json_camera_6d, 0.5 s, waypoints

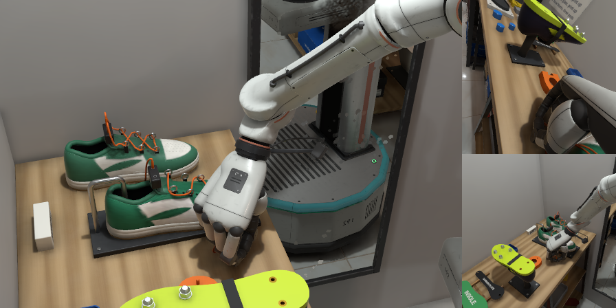R 17 189 1237, 0 78 62, -50 54 -68, 0, tips 25 57 155, 27 74 157, 9 64 90, -15 61 80, -31 59 73. Base. Camera 918, 0 -78 -62
{"arm": {"position": [0.017, 0.189, 1.237], "rotation": [0.865, 0.310, -0.395, -0.502, 0.539, -0.677], "gripper": 0.000, "thumb": [0.025, 0.057, 0.155], "index": [0.027, 0.074, 0.157], "middle": [0.009, 0.064, 0.090], "ring": [-0.015, 0.061, 0.080], "little": [-0.031, 0.059, 0.073]}, "base": [0.000, 0.000, 0.000]}

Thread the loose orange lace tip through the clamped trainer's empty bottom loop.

{"arm": {"position": [0.017, 0.191, 1.239], "rotation": [0.865, 0.312, -0.394, -0.502, 0.539, -0.677], "gripper": 0.000, "thumb": [0.025, 0.054, 0.155], "index": [0.026, 0.076, 0.157], "middle": [0.009, 0.063, 0.090], "ring": [-0.015, 0.060, 0.081], "little": [-0.032, 0.059, 0.074]}, "base": [0.000, 0.000, 0.000]}
